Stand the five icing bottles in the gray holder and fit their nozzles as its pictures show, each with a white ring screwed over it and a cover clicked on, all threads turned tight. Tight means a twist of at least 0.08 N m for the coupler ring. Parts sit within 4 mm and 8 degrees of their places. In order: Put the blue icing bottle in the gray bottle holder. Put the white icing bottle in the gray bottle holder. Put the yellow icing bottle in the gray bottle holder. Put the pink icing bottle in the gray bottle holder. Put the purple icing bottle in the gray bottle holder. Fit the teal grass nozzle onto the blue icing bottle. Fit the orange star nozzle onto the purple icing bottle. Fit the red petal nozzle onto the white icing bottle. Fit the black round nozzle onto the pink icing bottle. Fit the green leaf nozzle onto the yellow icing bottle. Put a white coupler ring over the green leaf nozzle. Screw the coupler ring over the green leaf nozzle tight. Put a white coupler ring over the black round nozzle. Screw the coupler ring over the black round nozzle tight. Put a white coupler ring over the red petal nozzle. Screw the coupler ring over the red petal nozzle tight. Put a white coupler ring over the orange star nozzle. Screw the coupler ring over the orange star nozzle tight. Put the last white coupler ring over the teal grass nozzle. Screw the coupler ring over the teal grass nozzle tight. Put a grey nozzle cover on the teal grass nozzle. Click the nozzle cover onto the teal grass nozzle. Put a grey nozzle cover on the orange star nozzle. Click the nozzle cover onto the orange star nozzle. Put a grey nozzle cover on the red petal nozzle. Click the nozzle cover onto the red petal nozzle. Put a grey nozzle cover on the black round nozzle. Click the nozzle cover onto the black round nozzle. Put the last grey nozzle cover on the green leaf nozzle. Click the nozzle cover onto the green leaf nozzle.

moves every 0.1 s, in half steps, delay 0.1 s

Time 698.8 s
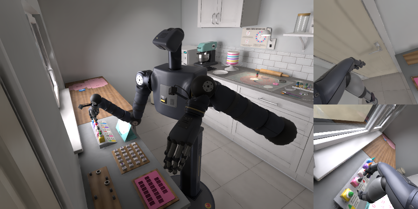C526 R373660531500600500438500578047t515515624i523578625m506578626r490540566l479539560e449663526 L511597356500600500568500574096t515512623i521394624m504394625r487393622l472396602e596591371

R539510401498462499500
R539520401498462499500
R538526403498464499500
R538530403498464499500e536508492
R538534403500464500500
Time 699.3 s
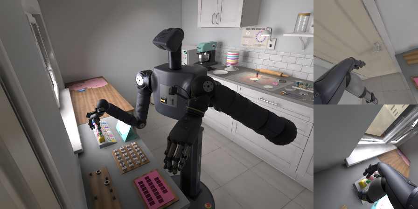C526 R385663501500600500413500548047t515515624i523578625m506578626r490540566l479539560e459666521 L511597356500600500568500574096t515512623i521394624m504394625r487393622l472396602e596591371

R537534405500464500500
R537534405498464499500
R535532404498462499500e508500506
R535534404498462499500e476496529
R536536407498464499500e455492537
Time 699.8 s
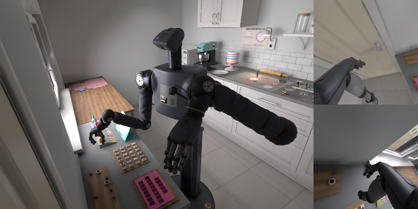C526 R395672473500600500401500515047t515515624i523578625m506578626r490540566l479539560e466667519 L511597355500600500568500574096t515512623i521394624m504394625r487393622l472396602e596591371

R535540409498464499500e449490528
R535542409498464499500e465494505
R535542409500464500500e482496486
R535542409500464500500e482496481
R531546420498462499500e483496484
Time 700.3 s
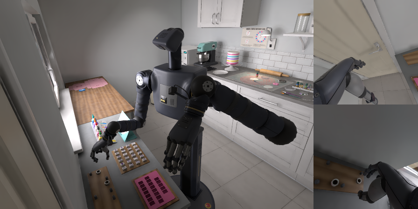C526 R406683448500600501402500480047t515515624i523578625m506578626r490540566l479539560e456665522 L511597356500600500568500574096t515512623i521394624m504394625r487393622l472396602e596591371

R523550438498462499500e489498495
R513550460497468501500e491498505
R504544482497476501500e491498516
R500530496498484499500
hold
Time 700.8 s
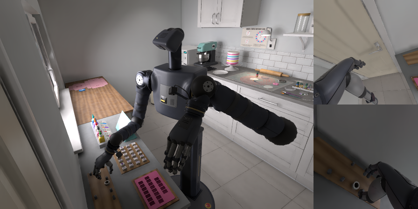C526 R412695433500600500412500452047t515515624i523578625m506578626r490540566l479539560e453665521 L511597356500600500568500574096t515512623i521394624m504394625r487393622l472396602e596591371

hold
hold
R500522500t500505500i500496500m500495500
R500544500
R500548500t500505500i500496500m500494500
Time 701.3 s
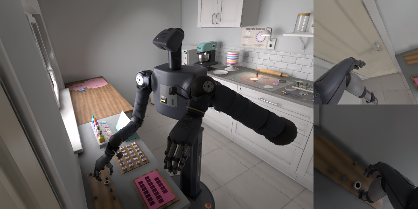C526 R412698432500600500415500448047t515515624i523578625m506578626r490540566l479539560e453665523 L511597355500600500568500574096t515512623i521394624m504394625r487393622l472396602e596591371

R498542499t500504500i500496500m500494500
R497532501t500504500i500496500m500494500
R499520502t500504500i500496500m500494500
R500510500t500504500i500496500m500494500
Rt500504500i500496500m500494500
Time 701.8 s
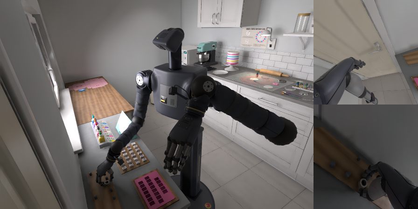C526 R411710432500600500415500448030t515523624i523570625m506567626r490540566l479539560e455665523 L511597355500600500568500574096t515512623i521394624m504394625r487393622l472396602e596591371

Rt500504500i500496500m500494500
Rt499500500i500496500m500500499
Ri500496500
R500498500i500495500
R500482500502498501500t501507499i500499500m500496499
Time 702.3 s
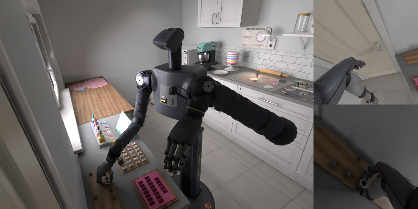C526 R411710432500600500415500448026t515524625i523565625m506564625r490540566l479539560e455665523 L511597356500600500568500574096t515512623i521394624m504394625r487393622l472396602e596591371

R499462502500496500500t502513498i500498499m500493499r500500498l500500498
R499438502500492500500t502518496i499496498m500491498r500500497
R498418504500490500500i499494498l501500497
R498402506500490500500t501516496i499492498m499490497r500500497e465488500
R496396514500490500500m499490496r500500497l501501498
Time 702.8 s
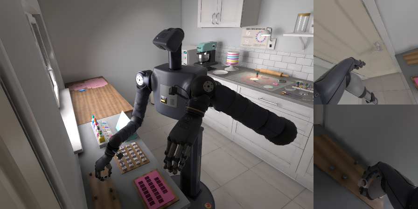C526 R411697433500600500418500443023t516526625i524565625m507563626r490540563l479539557e452664524 L511597356500600500568500574096t515512623i521394624m504394625r487393622l472396602e596591371

R488402532500490500500l500500498
R479414552500490500500m500491496r500500497l500500498
R471434572501490498500
R464450587501490498500t500516496r500501497l500501498
R462458592500490500500
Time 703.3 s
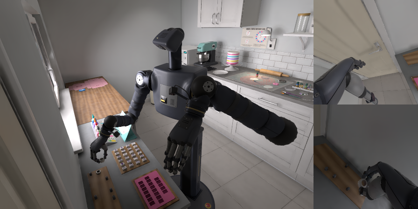C526 R407672444500600499423499436022t516526625i524564625m506562626r490540560l479540554e442660531 L511597355500600500568500574096t515512623i521394624m504394625r487393622l472396602e596591371

R462462592500490500500
R464466593502490501500r500501498l500501498
R463470595502492501500
R460480596501492498500
R460490598501490498500r499501499
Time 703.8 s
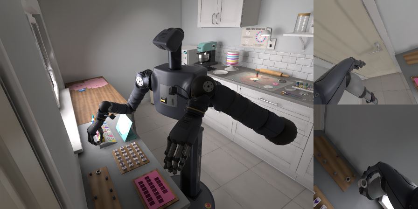C526 R397662470499600500430499429022t516526625i524564625m506562626r490541557l478541552e438650555 L511597356500600500568500574096t515512623i521394624m504394625r487393622l472396602e596591371

R459494600500490500500
R459494600500490500500
R459494600500490500500e536480546
R459494600502492501500
R459496600502492501500
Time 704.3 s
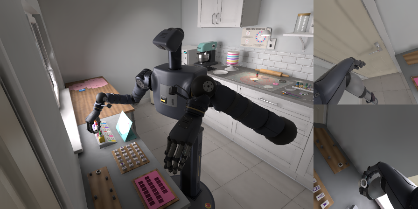C526 R385660498500600499437499422022t516526625i524564625m506562626r490542556l478542551e446642574 L511597356500600500568500574096t515512623i521394624m504394625r487393622l472396602e596591371

R459496600500490500500
R461496601500490500500
R461498601502490501500
R460500598502490501500
R460502598502490501500
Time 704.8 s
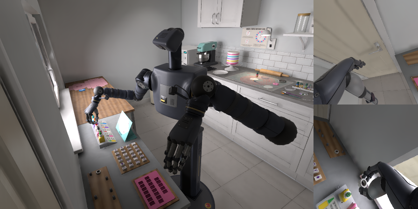C526 R375659523500600499443499418022t516526625i524564625m506562626r490542556l478542551e451637581 L511597356500600500568500574096t515512623i521394624m504394625r487393622l472396602e596591371

R460508598502490501500
R461516599501490498500
R460526596500490500500
R461534594502490501500
R461536594502490501500
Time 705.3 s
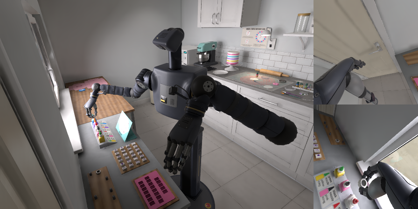C526 R363662553500600499453499412022t516526625i524564625m506562626r490542556l478542551e447632583 L511597356500600500568500574096t515512623i521394624m504394625r487393622l472396602e596591371

R462534592502490501500
R467536586502492501500
R470538574502492501500
R480536550502492501500
R490530528502494501500
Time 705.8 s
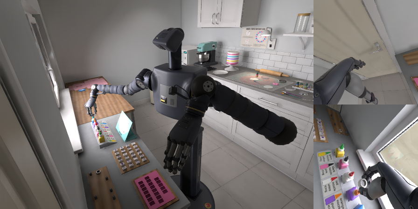C526 R354671575500600499460499408022t516526625i524564625m506562626r490542556l478542551e435624581 L511597356500600500568500574096t515512623i521394624m504394625r487393622l472396602e596591371

R497518512
hold
Rt499516496r500501500
R502502501
hold
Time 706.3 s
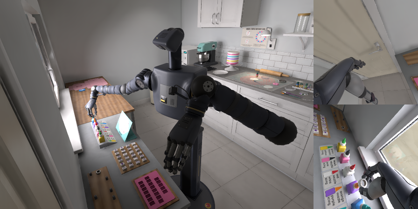C526 R352676580499600500463499407022t516526625i524564625m506562626r490542556l478542551e431622579 L511597356500600500568500574096t515512623i521394624m504394625r487393622l472396602e596591371

R498510499
R495518496
R495526496
R496530498
R498530499
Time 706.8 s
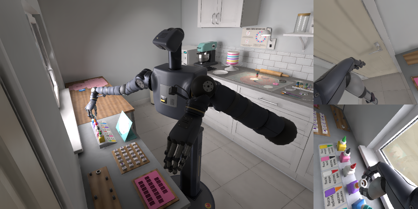C526 R351680580500600500463500407022t515526625i524564625m506562626r490543556l478542551e429623578 L511597356500600500568500574096t515512623i521394624m504394625r487393622l472396602e596591371

R500526500
R502522501
R500516500m499490495
R500514500
R500512500
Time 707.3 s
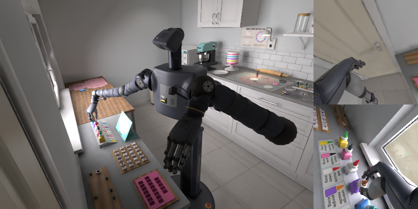C526 R351687580500600500463499407022t515526625i524564625m506562626r490543556l478542551e427624575 L511597356500600500568500574096t515512623i521394624m504394625r487393622l472396602e596591371

R500510500
R500508500500502500500
R500504500501516498500
R502504501501534498500
R501504503501560498500
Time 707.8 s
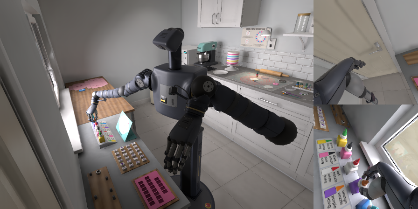C526 R350689580500600500459500409022t514526625i524564625m506562625r490543556l478542551e428625575 L511597355500600500568500574096t515512623i521394624m504394625r487393622l472396602e596591371

R503504503500582500500
R504504502500594500500e592568499
R504504502500600500500e576574472
R501504503500600500500t502516496
R501504503500598500500e538552462
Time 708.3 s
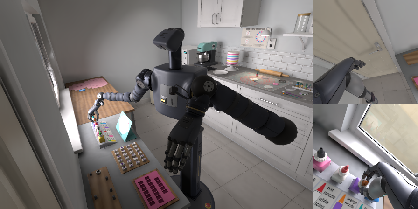C526 R351689580501600500412501453022t514526625i524564625m506562625r490543556l478542551e449640576 L511597356500600500568500574096t515512623i521394624m504394625r487393622l472396602e596591371

R502504501500600500500
R502504501500604500500
R502504501502608501500
R503504499503612499500
R503504499501612498500
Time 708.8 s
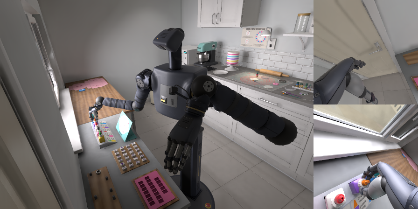C526 R351689581500600499416500554022t515526625i524564625m506562625r490543556l478542551e451653561 L511597356500600500568500574096t515512623i521394624m504394625r487393622l472396602e596591371

R502504501500610500500
R502502501501610498500
R503502499501612498500
R501502498503608499500
R501502498501598498500
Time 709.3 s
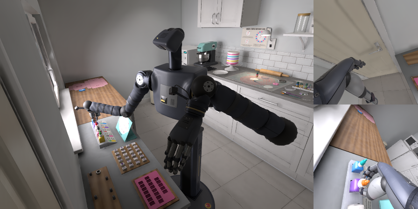C526 R351689580499600499505501600022t515526625i524564625m506561625r490543556l478542551e430651540 L511597355500600500568500574096t515512623i521394624m504394625r487393622l472396602e596591371

R501502498501572498500
R500502500501534498500
Rt502516496i498493498m500492497
hold
hold
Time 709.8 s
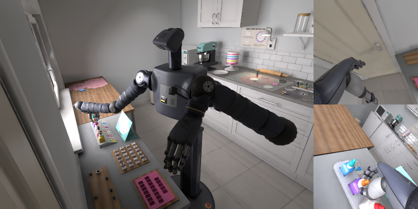C526 R352689580500600500555500584022t515526625i524564625m506561625r490543556l478542551e415639536 L511597356500600500568500574096t515512623i521394624m504394625r487393622l472396602e596591371

Rt501508498i500496499m500496498
R498502499500498500500t499500500i501500500m500499500
R498502499500492500500t500499500i501501500m500501500
R498502499500482500500t500498500i500503500m500503500
R498502499500448500500t500497500i500504500m500504500
R500502500500414500500t500495500i500506500m500508500r500499502l500499501e583566525
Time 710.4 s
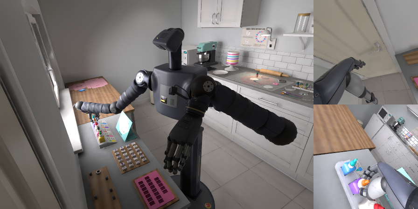C526 R351689580500600500549500587026t515523625i524566625m506563625r490543556l478542551e417641536 L511597356500600500568500574096t515512623i521394624m504394625r487393622l472396602e596591371

R502500501500398500500t500498499i500505500m500509500r500497503l500499503
R502498501499392502500m500506500r500498506
R501500503499390502500r500499504l501498506
R501500503500392500500t500501500m500499500r500500503l501500503e583514575
R499500502500392500500r500500502l500500503
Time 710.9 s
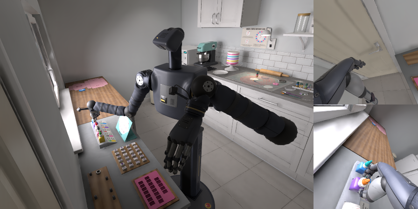C526 R351690580500600500457500591036t515521624i524572625m506573625r490540561l478540555e441655547 L511597356500600500568500574096t515512623i521394624m504394625r487393622l472396602e596591371

R499500502497392501500r500500502l500500502
R499498502497392501500r500500502l501499503
R499498502499392502500r500500502l501499502
R498498504497398501500r500500502
R498498504497404501500
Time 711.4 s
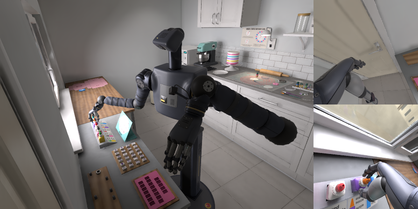C526 R352690580501600501402501519035t515521624i524572625m506571625r490540564l479539559e454648570 L511597356500600500568500574096t515512623i521394624m504394625r487393622l472396602e596591371

R497498503497404501500r500500501
R497500501498402499500
R496498500497408501500
R497498501497418501500
R498500499500426500500
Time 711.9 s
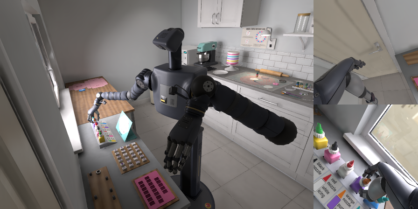C526 R351690580501600500432500427035t515521624i524572625m506571625r490540566l479539560e439633577 L511597356500600500568500574096t515512623i521394624m504394625r487393622l472396602e596591371

R500498500500448500500
hold
R504500502500496500500
hold
Rt500501500i500498500
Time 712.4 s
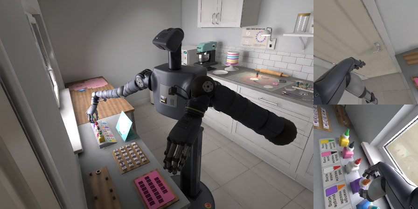C526 R351690580500600500464500407035t515521624i524572625m506571625r490540566l479539560e425624573 L511597355500600500568500574096t515512623i521394624m504394625r487393622l472396602e596591371

R498500499500502500500t500505500i500495500m501496500
hold
R500500500500504500500t500504500i500495500m500496500
Rt500504500i500496500m500496500
R499500502502508501500t500504499i499498499m500498499
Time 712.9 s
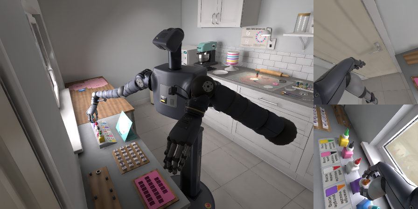C526 R351690580500600500463500407026t516526624i524567625m507568625r490540566l479539560e426625573 L511597355500600500568500574096t515512623i521394624m504394625r487393622l472396602e596591371

R498500499502516501500t501517495i499492497m500493497r500500498l500501498
R498502499500538500500t503529489i498487495m499488495r500500497l501500497
R500500500500566500500t503528489i498486496m499487495
R502500501500586500500t503528489i498485495m499486495r500500497l501500497
R503500499499594502500t503527490r500500497e584570487
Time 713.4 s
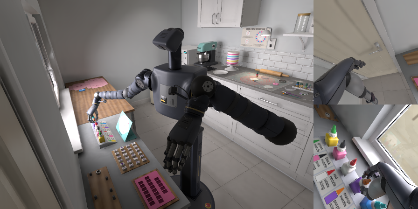C526 R351690580500600500443501418021t515529623i524565625m506566624r490540564l479539557e437632577 L511597356500600500568500574096t515512623i521394624m504394625r487393622l472396602e596591371

R501500498499598502500t503525491i498486496m500487496l500500498e564578458
R498500499500600500500t503523492i497488496m500489496r500500497l500500498
R498500499500600500500t502519494i498490497m500491497l500500498e527552448
R500500500500604500500t502516495i498492498m500493497r500501497l500501498
R500500500500608500500t502514496l500501498
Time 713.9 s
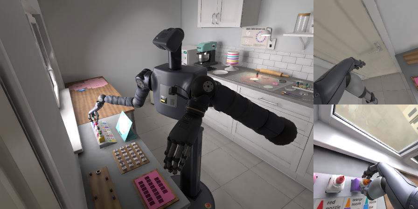C526 R351690580500600500400500504021t515529624i524565625m506566625r490540559l479539554e453649568 L511597355500600500568500574096t515512623i521394624m504394625r487393622l472396602e596591371

R498500499501608498500t502513497i499493499m500494498
R499500497501608498500t502512497i499493498r500501499l500501499
R499502497501610498500t502514496i499492498l500501499
R500502500501610498500i499493498r500501499
R500500500502610496500
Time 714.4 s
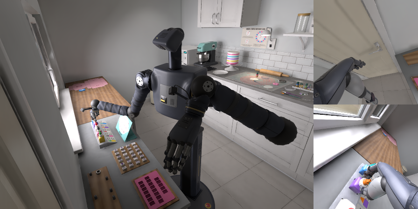C526 R351690580499600499453500588022t515528624i524565625m506566625r490541557l478541552e442656545 L511597356500600500568500574096t515512623i521394624m504394625r487393622l472396602e596591371

R500500500500610496500
R500500500499606497500r499501499
R500498500501594498500
R502498501501556498500
hold
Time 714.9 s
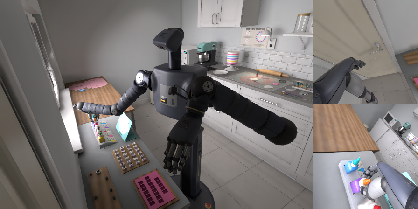C526 R351690580500600500548500588022t515528624i524565625m506566625r490542556l478541551e416641533 L511597356500600500568500574096t515512623i521394624m504394625r487393622l472396602e596591371

R503498499500502500500
hold
hold
hold
Rt501507498i499496499m500497499
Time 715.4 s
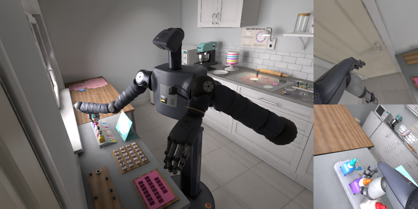C526 R351690580500600500555500583022t515528624i524565625m506566625r490542556l478541551e414638534 L511597356500600500568500574096t515512623i521394624m504394625r487393622l472396602e596591371

R500498500500498500500t499500500i500499500m500499500
R500498500500492500500t500499500i500502500m500502500
R500500500500482500500t500498500i500503500m500503500
R500500500500448500500t500497500i500504500m500504500e551550509
R502500501500414500500t500496500i500504500m500504500
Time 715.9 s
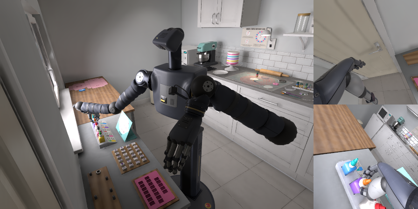C526 R351690580500600500549500587026t515526624i524567625m506568625r490542556l478541551e416640533 L511597356500600500568500574096t515512623i521394624m504394625r487393622l472396602e596591371

R504500502500396500500i500504500m500502500r500499502l500499502
R502498501500392500500r500499504l500499503
R500500500500392500500r501497505
R499502502498392499500r500499506l501499505e582518573
R499500502497392501500
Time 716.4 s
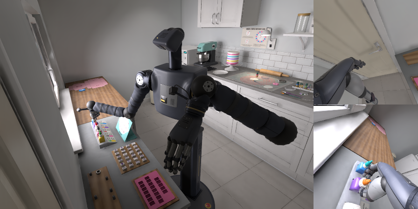C526 R351690580501600500458500591034t515522624i524572625m506571625r490541559l478540554e440656543 L511597356500600500568500574096t515512623i521394624m504394625r487393622l472396602e596591371

R501498503499392502500r500501503l500500503
R501498503499392502500r500500502l500500502
R498498504497392501500r500500502
R497498503497396501500r500500502
R497498503497400501500l501500501
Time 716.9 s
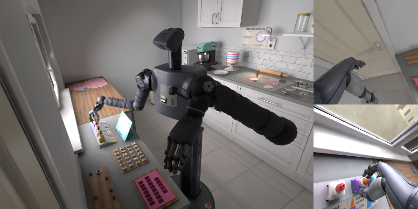C526 R352690580501600501400501510034t515522624i524572625m506571625r490540565l478540558e453650567 L511597356500600500568500574096t515512623i521394624m504394625r487393622l472396602e596591371

R497500503497400501500e446446533
R497500501498398499500
R496498498498406499500
R497496501497420501500
R499498502499428502500l500499500
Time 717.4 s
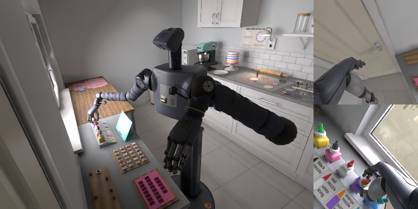C526 R351691580501600501434501425034t515522624i524572625m506571625r490540566l479540559e438634575 L511597356500600500568500574096t515512623i521394624m504394625r487393622l472396602e596591371

R500498500500454500500
R500496500500484500500
hold
hold
R501500503500500500500
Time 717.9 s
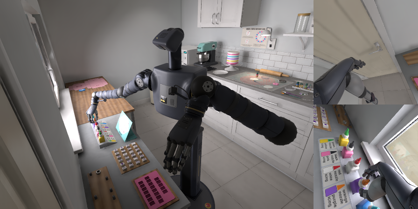C526 R351690580500600500464500407034t515522624i524572625m506571625r490540566l479539559e425625572 L511597355500600500568500574096t515512623i521394624m504394625r487393622l472396602e596591371

hold
Rt500504500i500495500m500495500
hold
R501500498500502500500t500504500i500495500m500495500
R501500498500504500500t500504500i500496500m500496500
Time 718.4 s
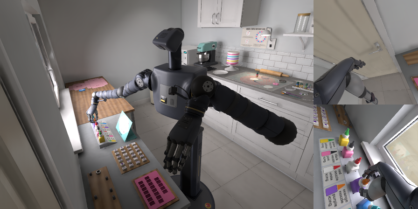C526 R351690580500600500464500407028t515525624i524568625m506568625r490540566l479539559e425625572 L511597356500600500568500574096t515512623i521394624m504394625r487393622l472396602e596591371

R502500501500506500500t500502500i499498500m500499500
R502502501500512500500t502516496i498492498m500493497r500500498l500501499
R500502500500528500500t503527490i498487495m499488494r500500497l501500497
R500502500500556500500
R502500501500580500500t503522493i499488496m500489496r500500497l501501497
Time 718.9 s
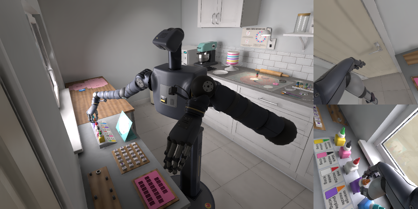C526 R351690580500600500453500412022t514528624i524565625m506565625r490540565l479539558e430629574 L511597356500600500568500574096t515512623i521394624m504394625r487393622l472396602e596591371

R503500499500594500500i498488497r500500497l501500497e591564501
R501500498500600500500t503522493e576570472
R500500500500604500500t504521493i498489497r500500497l500500498e557566455
R500500500500604500500t503517495i498491497m499491497l500500498
R501500498502606501500t503515496i498492498m499492498r500501497e514552434
